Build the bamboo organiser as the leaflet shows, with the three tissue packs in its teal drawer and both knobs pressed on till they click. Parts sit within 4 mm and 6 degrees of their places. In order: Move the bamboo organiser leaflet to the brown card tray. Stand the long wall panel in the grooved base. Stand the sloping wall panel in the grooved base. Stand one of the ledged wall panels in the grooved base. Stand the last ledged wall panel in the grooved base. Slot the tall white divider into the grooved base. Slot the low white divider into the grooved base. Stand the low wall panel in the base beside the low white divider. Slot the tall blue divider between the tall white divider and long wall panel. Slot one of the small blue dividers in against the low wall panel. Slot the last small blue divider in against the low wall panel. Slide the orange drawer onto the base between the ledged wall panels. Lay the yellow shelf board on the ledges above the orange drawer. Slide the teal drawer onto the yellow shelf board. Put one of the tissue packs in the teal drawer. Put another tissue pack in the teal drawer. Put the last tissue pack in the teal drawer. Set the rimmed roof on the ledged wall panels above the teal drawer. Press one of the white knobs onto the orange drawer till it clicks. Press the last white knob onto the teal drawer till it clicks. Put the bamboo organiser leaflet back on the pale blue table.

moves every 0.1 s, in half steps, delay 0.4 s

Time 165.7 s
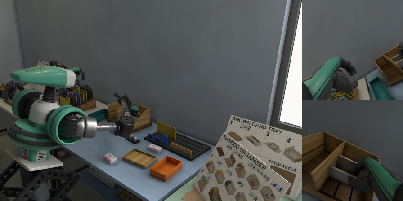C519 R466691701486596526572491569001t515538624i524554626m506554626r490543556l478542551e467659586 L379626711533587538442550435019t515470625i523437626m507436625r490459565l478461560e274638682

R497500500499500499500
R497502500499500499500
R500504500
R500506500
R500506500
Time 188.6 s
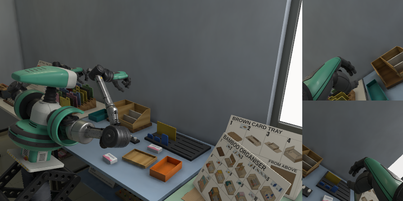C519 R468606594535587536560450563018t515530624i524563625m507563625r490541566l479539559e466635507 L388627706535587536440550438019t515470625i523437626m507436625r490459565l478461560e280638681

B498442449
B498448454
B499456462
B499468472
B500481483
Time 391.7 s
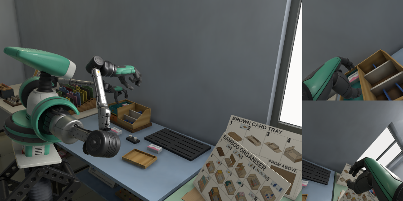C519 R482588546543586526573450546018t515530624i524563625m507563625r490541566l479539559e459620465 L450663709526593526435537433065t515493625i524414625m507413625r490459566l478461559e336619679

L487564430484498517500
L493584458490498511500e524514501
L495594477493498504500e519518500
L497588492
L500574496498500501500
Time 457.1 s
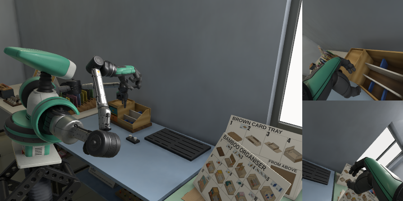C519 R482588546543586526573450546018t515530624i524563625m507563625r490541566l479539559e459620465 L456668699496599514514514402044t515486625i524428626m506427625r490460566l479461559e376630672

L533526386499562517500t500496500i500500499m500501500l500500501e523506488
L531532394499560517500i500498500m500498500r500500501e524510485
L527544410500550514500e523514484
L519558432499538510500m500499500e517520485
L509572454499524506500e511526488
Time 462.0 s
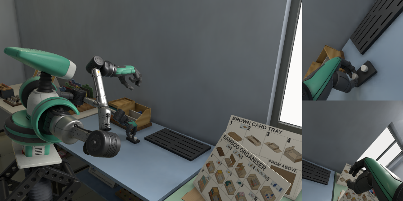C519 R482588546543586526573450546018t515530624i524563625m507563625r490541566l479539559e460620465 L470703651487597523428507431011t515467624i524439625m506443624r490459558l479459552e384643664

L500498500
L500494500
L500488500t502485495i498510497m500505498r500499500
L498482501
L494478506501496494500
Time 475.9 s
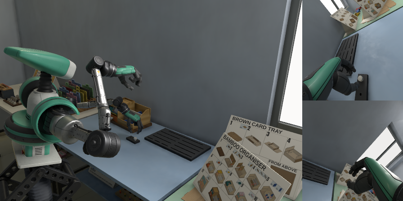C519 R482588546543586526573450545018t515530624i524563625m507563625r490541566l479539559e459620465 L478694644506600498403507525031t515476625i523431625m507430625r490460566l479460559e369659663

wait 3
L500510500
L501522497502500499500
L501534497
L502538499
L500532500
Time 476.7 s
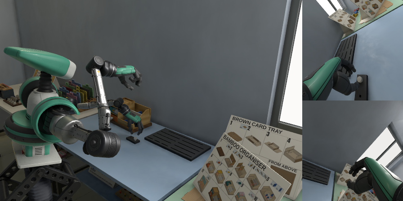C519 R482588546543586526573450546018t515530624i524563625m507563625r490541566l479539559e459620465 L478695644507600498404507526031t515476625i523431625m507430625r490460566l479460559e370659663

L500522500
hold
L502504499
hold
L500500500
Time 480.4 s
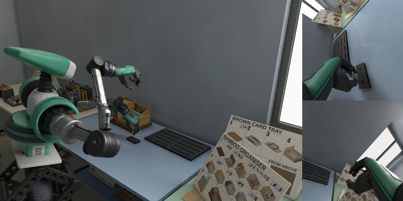C519 R482588546543586526573450546018t515530624i524563625m507563625r490541566l479539559e459620465 L473696649502597526411490545011t515466625i524439626m506442625r490457556l478458551e370655665

L469496529542530514500
L469496529540532515500
L469496529539532518500
L467496530539530521500
L468496532538528523500
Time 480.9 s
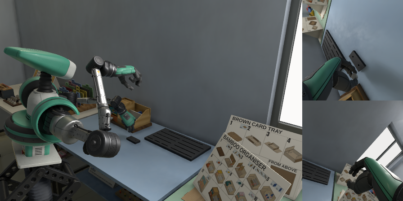C519 R482588546543586526573450546018t515530624i524563625m507563625r490541566l479539559e459620465 L466694658503580560428460557011t515466624i524439626m506442625r490457556l478458551e369650669

L467498534537528526500
L468496532536530527500
L466496533534530528500
L466496536535528530500
L467496534537528529500
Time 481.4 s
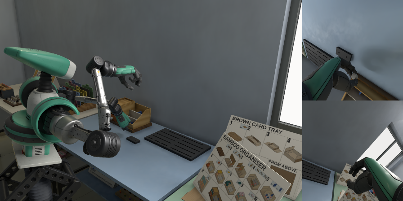C519 R482588546543586526573450546018t515530624i524563625m507563625r490541566l479539559e459620465 L458693667511556582452431554011t515466624i524439625m506442625r490457556l478458551e366646671

L467496534537528529500
L464496534534528528500
L466494536534526528500
L464494537533526531500e480480510
L465494538534526533500
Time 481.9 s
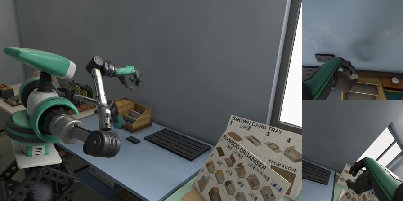C519 R482588546543586526573450546018t515530624i524563625m507563625r490541566l479539559e459620465 L450691676523532592485408536011t515466624i524439625m506442625r490457556l478458551e363642673

L465494538534524536500
L464494537530520538500
L465492538531518539500
L465492538531518539500
L465492538530518540500
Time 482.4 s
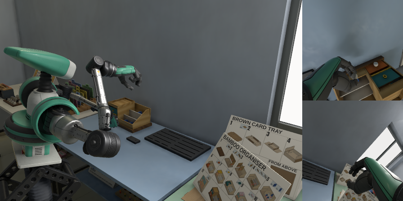C519 R482588546543586526573450546018t515530624i524563625m507563625r490541566l479539559e459620465 L442689685539513591516401507011t515466624i524439625m506442625r490457556l478458551e358638676

L465492538530518540500
L465492538530518540500
L466492540529518539500
L472496538526516534500t504483494i497512496
L480498536522514528500
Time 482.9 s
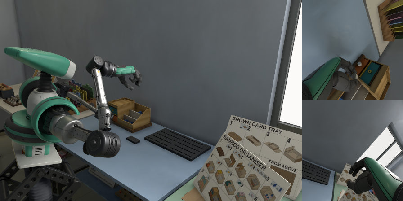C519 R482588546543586526573450546018t515530624i524563625m507563625r490541566l479539559e459620465 L433687694552504585546415476011t515466624i524439625m506442625r490457556l478458551e353635677

L490502530518510522500
L496502524512506516500
L501504516505504508500
L505504511502502503500
L503504505t501483494
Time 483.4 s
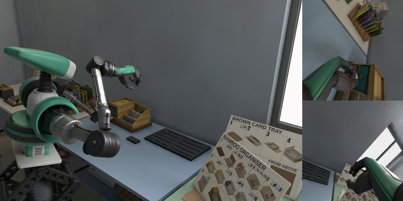C519 R482588546543586526573450546018t515530624i524563625m507563625r490541566l479539559e459620465 L426685703563503578564442450011t516466624i523439626m506442625r490457556l478458551e347633678

hold
hold
hold
hold
L502498503
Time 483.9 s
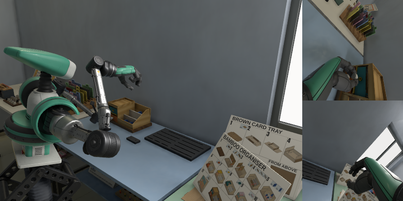C519 R482588546543586526573450546018t515530624i524563625m507563625r490541566l479539559e459620465 L427686707566503575566450444011t516466625i523438626m506442625r490457556l478458551e347633678

L505498508502502499500
L510498513
L510498513502502499500
L511498510
L507498507e506494501
L505498504e506492501
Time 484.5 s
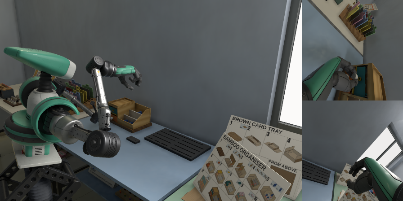C519 R482588546543586526573450546018t515530624i524563625m507563625r490541566l479539559e459620465 L427686709566503575566450444011t516466624i523439626m506442625r490457556l478458551e347633678

hold
hold
hold
hold
hold
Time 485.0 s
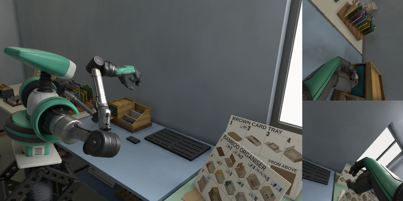C519 R482588546543586526573450546018t515530624i524563625m507563625r490541566l479539559e459620465 L429686711567502575565450443011t516466624i523439626m506442625r490457556l478458551e348632678

L500500500500502500500t500483494m500505498
L500498500
hold
L501498502
L504500502t501486495i499510496m500504498
L505500504t501488497i499509497m500503499
L505500504
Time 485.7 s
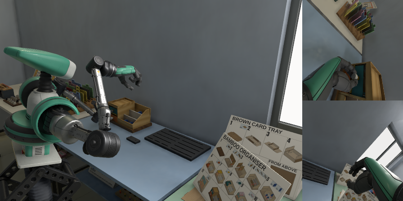C519 R482588546543586526573450546018t515530624i524563625m507563625r490541566l479539559e459620465 L429686711567502574565450443011t515466624i523439626m506442625r490457556l478458551e348632678

L503498505
L506498506t502487496
L507498507t503486495i498509497m500504498
L500500500t503483494i498511496m500506497
hold
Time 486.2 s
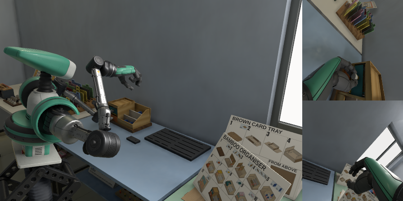C519 R482588546543586526573450546018t515530624i524563625m507563625r490541566l479539559e459620465 L430686711567502574565450443011t514467625i524439625m506441625r490457556l478458551e348632678

hold
Lt503483494
hold
hold
hold
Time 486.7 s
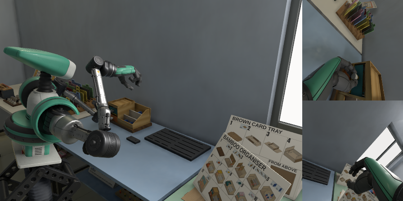C519 R482588546543586526573450546018t515530624i524563625m507563625r490541566l479539559e459620465 L430686711567502574565450443011t514466624i524439625m507442625r490457556l478458551e348632678

L501498502
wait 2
L502500503
L501500502
L499500498
L500500500
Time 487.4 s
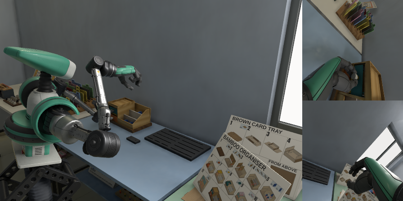C519 R482588546543586526573450546018t515530624i524563625m507563625r490541566l479539559e459620465 L430686711567502574565450443011t514466624i524439625m507442625r490457556l478458551e348632678

L498500501
L497498499
hold
L502498499t504483494i498512496
L503500501
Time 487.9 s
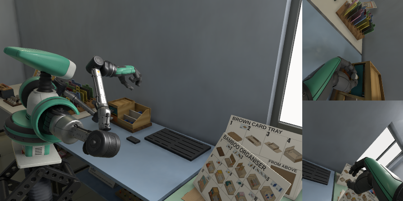C519 R482588546543586526573450546018t515530624i524563625m507563625r490541566l479539559e459620465 L430686711567502574565450443011t514466624i524439625m507442625r490457556l478458551e348632678

L504500502
hold
L502498503
hold
L502500499
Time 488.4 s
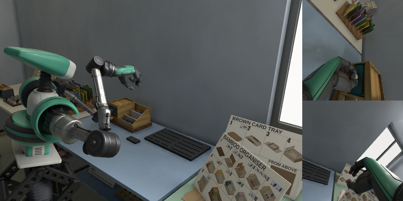C519 R482588546543586526573450546018t515530624i524563625m507563625r490541566l479539559e459620465 L430686711567502574565450443011t515466624i524439625m507442625r490457556l478458551e348632678

L501500497
L500498500
L499498503
L502498503
hold
L504500502
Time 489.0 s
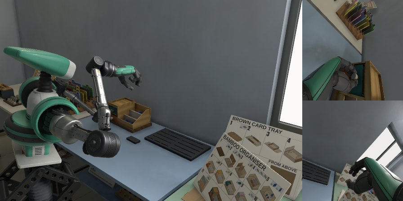C519 R482588546543586526573450546018t515530624i524563625m507563625r490541566l479539559e459620465 L430686711567502574565450443011t515466624i524439625m507442625r490457556l478458551e348632678

hold
L500504500
L500502500
L501500502
L502498503
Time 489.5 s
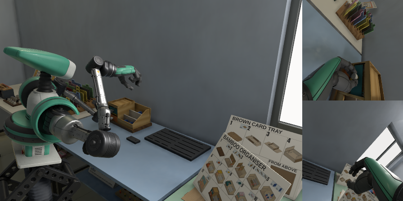C519 R482588546543586526573450546018t515530624i524563625m507563625r490541566l479539559e459620465 L430685711567502574565450443011t515466624i524439625m507442625r490457556l478458551e348632678

hold
L505500504
L502502503
L499502503
L499500503
hold
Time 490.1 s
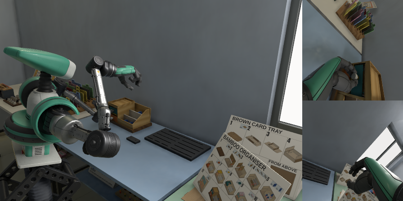C519 R482588546543586526573450545018t515530624i524563625m507563625r490541566l479539559e459620465 L430686711567502574565450443011t515466624i524439625m507442625r490457556l478458551e348632678

hold
L502498503
hold
L501500502
L498500501t504483495m500504499
L499500503
L500498504
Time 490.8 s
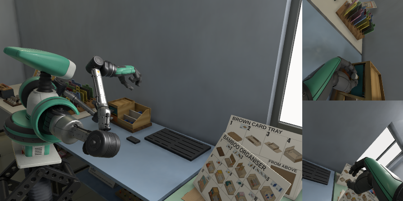C519 R482588546543586526573450545018t515530624i524563625m507563625r490541566l479539559e459620465 L430686711567502574565450443011t515466624i524439625m507442625r490457556l478458551e348632678

hold
L501498502
L501500502
L502500503
hold
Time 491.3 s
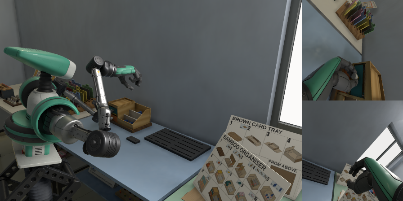C519 R482588546543586526573450546018t515530624i524563625m507563625r490541566l479539559e459620465 L430686712567502574565450443011t516466625i524439625m507442625r490457556l478458551e348632678

L502498503
L504500502
L504500502
L503500505
L502498503
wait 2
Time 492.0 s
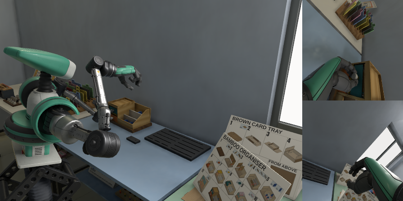C519 R482588546543586526573450546018t515530624i524563625m507563625r490541566l479539559e459620465 L431686712567502574565450443011t516466625i524439625m507442625r490457556l478458551e348632678

L500500500
hold
hold
L501500502
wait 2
L498500501
hold
L496500500
L494500499
hold
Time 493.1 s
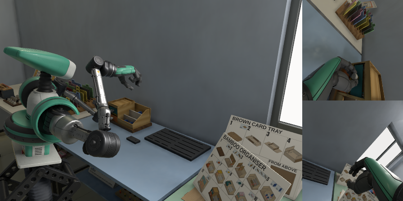C519 R482588546543586526573450545018t515530624i524563625m507563625r490541566l479539559e459620465 L431686712567502574565450443011t516466625i524439625m507442625r490457556l478458551e348632678

hold
L499498498
hold
hold
hold
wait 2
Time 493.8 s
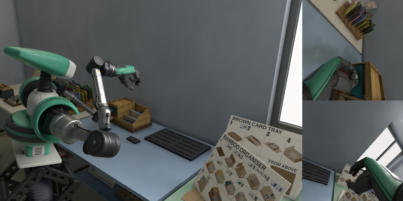C519 R482588546543586526573450546018t515530624i524563625m507563625r490541566l479539559e459620465 L430686712567502574565450443011t516466625i524439626m507441625r490457556l478458551e348632678

hold
hold
hold
hold
hold
hold
hold
hold
L500500500
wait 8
Lt501492498i498507498m500503499
Lt500499500i500501500m500501500
Lt500501500i500499500m500499500
Lt500501500i500498500m500498500
Lt500502500i500498500m500497500
Lt500502500i500498500m500497500
Lt500508499i500492499m500490499r500502504l500501503
Li500494500m500492500
Lt500505500i500497500r500502507l501502506
Ll501501503
hold
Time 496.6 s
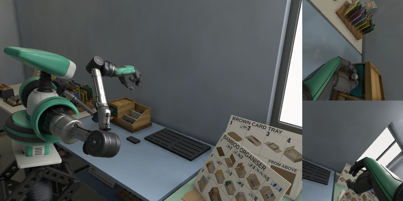C519 R482588546543586526573450546018t515530624i524563625m507563625r490541566l479539559e459620465 L430686712567502574565450443018t515469625i524436626m507438626r490457556l478458551e348632678

Lr500500502l500500502
Lt500499500r500500502
hold
Lr500500502l500500502
Lt500496500i500504500m499503500
Lt500494500i500506500m499506500
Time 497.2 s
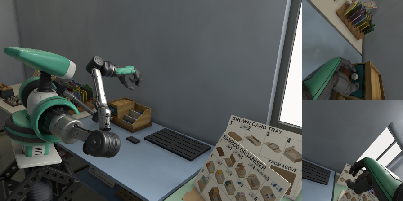C519 R482588546543586526573450546018t515530624i524563625m507563625r490541566l479539559e459620465 L430686712567502574565450443031t515476625i524431626m507430626r490459564l479461557e348632678

Lt500494500i499506500m500506500
Lt500495500i499506500m500506500
Lt500495500i500506500m500506500
Lt500495500i500501500m500506500
Lt500500499i500500499m500506499
Lt500496499i499504499m500502499
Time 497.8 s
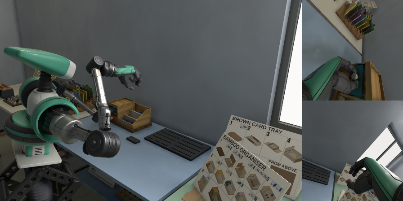C519 R482588546543586526573450546018t515530624i524563625m507563625r490541566l479539559e459620465 L430686712567502574565450443018t515470625i524436626m506436626r490459566l478461559e348632678

Lt501491497i499508498m500503498r500500499l501500499
Lt501486496i499508498m500504497r500500497l501500497
hold
Lr500500497l501500497
Lr500500497
Ll500500498
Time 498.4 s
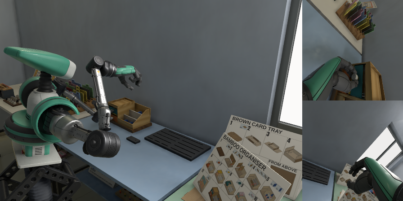C519 R482588546543586526573450546018t515530624i524563625m507563625r490541566l479539559e459620465 L430686712567502574565450443013t515468625i524440626m506441626r490459566l479461559e348632678

L499500498r499500497l500500498
L498500497
Lr500500497l500499498
hold
L497498499
Lm500504499r500499498l500499499
